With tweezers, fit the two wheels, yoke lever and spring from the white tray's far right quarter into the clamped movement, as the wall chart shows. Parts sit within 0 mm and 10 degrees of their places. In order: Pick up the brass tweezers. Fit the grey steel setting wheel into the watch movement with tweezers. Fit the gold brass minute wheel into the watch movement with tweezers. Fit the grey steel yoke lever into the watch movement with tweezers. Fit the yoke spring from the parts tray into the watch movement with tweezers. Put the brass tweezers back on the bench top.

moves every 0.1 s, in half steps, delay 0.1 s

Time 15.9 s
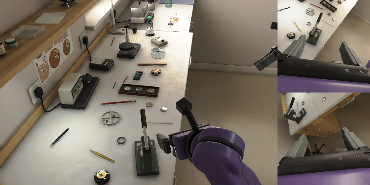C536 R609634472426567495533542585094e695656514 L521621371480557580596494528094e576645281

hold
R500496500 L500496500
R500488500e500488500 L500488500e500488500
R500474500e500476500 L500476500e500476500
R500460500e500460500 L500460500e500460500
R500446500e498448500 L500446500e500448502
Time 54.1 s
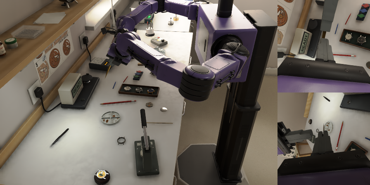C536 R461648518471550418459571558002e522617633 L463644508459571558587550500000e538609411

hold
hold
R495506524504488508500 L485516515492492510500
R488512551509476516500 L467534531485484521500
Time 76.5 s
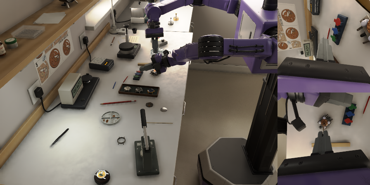C536 R514668575504590458400500490002e578615649 L493679551409539515536591482000e562613475

hold
hold
hold
R500500500502500500500
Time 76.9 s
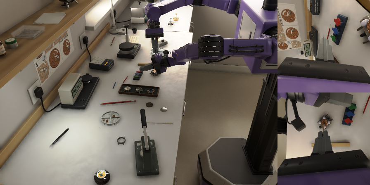C536 R514668575504590458400500490002e578615649 L493679551409539515536591482000e562613475

hold
hold
hold
hold
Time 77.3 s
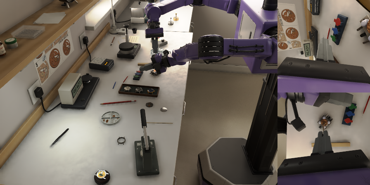C536 R514668575504591458400500490002e578615649 L493679551409539515536591482000e562613475

hold
hold
hold
hold
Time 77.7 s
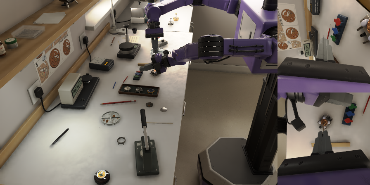C536 R514668575504591458400500490002e578615649 L493679551409539515536591482000e562613475

R500500500500500502500
R500500500500498502500
hold
hold
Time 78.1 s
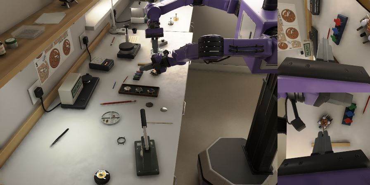C536 R514668575504591458401500490002e578615649 L493679551409539515536591482000e562613475

hold
hold
hold
hold
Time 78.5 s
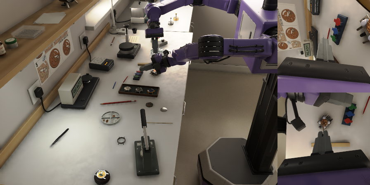C536 R514668575504591458401499490002e578615649 L493679551409539515536591482000e562613475

hold
hold
R500500502498500500500
hold
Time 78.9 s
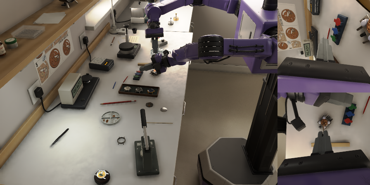C536 R514668575504591458401499490002e578615649 L493679551409539515536591482000e562613475

hold
hold
hold
hold
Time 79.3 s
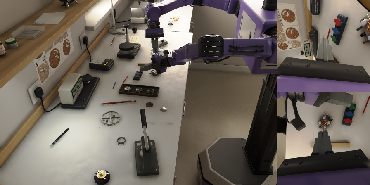C536 R514668575504590457401499489002e578615649 L493679551409539515536591482000e562613475

hold
hold
R500500500500502502500
R502500502
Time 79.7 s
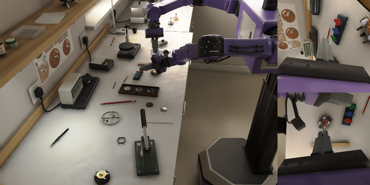C536 R514668575504590457401499490002e579615649 L493679551409539515536591482000e562613475

hold
hold
hold
hold
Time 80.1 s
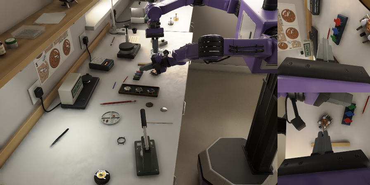C536 R514668575503590457400498490002e579615650 L493679551409539515536591482000e562613475

hold
hold
hold
R500498500
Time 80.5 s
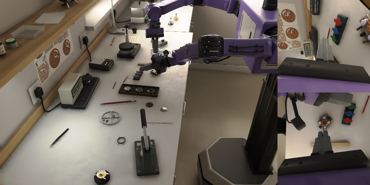C536 R514669575503590457400498490002e579615650 L493679551409539515536591482000e562613475

hold
hold
hold
hold
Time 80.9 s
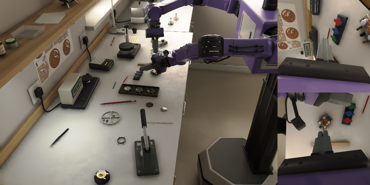C536 R514668575503590457400498490002e579615650 L493679551409539515536591482000e562613475

hold
hold
hold
hold
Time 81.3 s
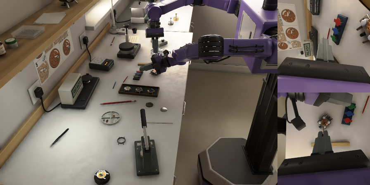C536 R514668575503590457400498490002e579615650 L493679551409539515536591482000e562613475

hold
hold
R500500500500500498500
hold
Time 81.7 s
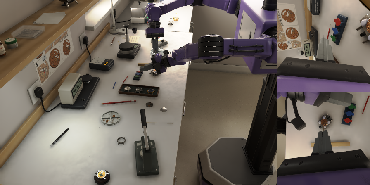C536 R514668575503590457400498490002e579615650 L493679551409539515536591482000e562613475

hold
hold
hold
hold
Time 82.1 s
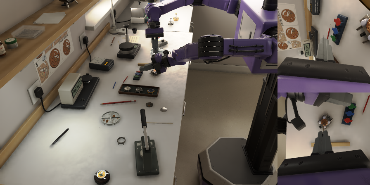C536 R514668575504590457400499490002e579615649 L493679551409539515536591482000e562613475

hold
R500498498
R500498498502498500500
hold
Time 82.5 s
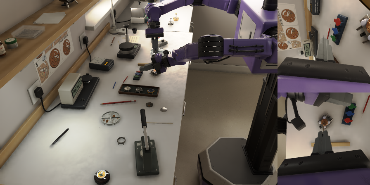C536 R514668575504590457400499490002e579615649 L493679551409539515536591482000e562613475

hold
hold
hold
hold
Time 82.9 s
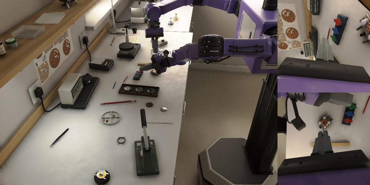C536 R514668575504591458401500490002e578615649 L493679551409539515536591482000e562613475

hold
hold
hold
R500500500500502500500
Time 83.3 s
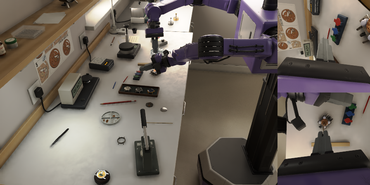C536 R514668575504591458401499489002e578615649 L493679551409539515536591482000e562613475

hold
hold
hold
hold
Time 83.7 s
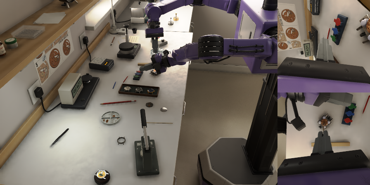C536 R514668575504591458400499490002e578615649 L493679551409539515536591482000e562613475

hold
hold
hold
hold
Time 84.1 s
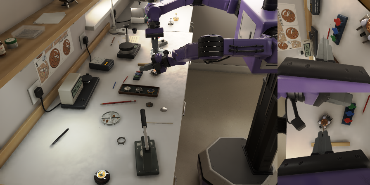C536 R514668575504591458400500490002e578615649 L493679551409539515536591482000e562613475

R500500500500502500500
hold
hold
hold
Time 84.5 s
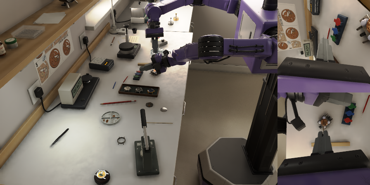C536 R514668575503591458400500491002e579615649 L493679551409539515536591482000e562613475

hold
hold
hold
hold
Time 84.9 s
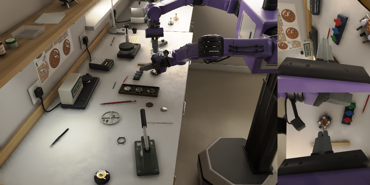C536 R514668575503591458400500491002e579615649 L493679551409539515536591482000e562613475

hold
R500500500500498500500
hold
hold
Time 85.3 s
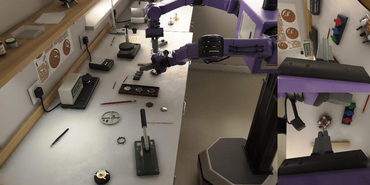C536 R514668575503591458400500491002e579615649 L493679551409539515536591482000e562613475

hold
hold
hold
hold
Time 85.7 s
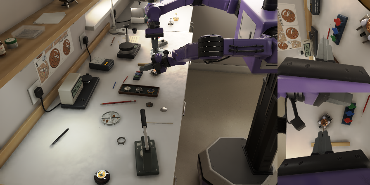C536 R514668575504591458400500490002e578615649 L493679551409539515536591482000e562613475

hold
hold
R500500500500498500500
hold
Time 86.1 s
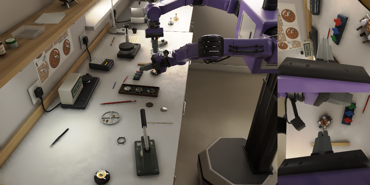C536 R514668575504591458400500490002e578615649 L493679551409539515536591482000e562613475

hold
hold
hold
hold
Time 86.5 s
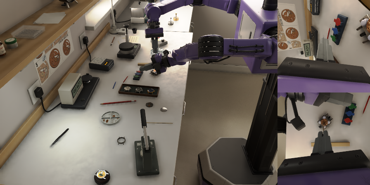C536 R514668575504591458401500490002e578615649 L493679551409539515536591482000e562613475

hold
hold
hold
R498500500500498498500
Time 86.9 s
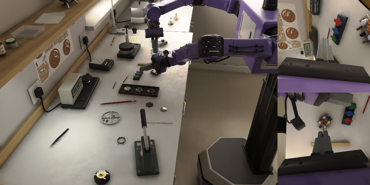C536 R514668575504591458401500490002e578615649 L493679551409539515536591482000e562613475

hold
hold
hold
hold
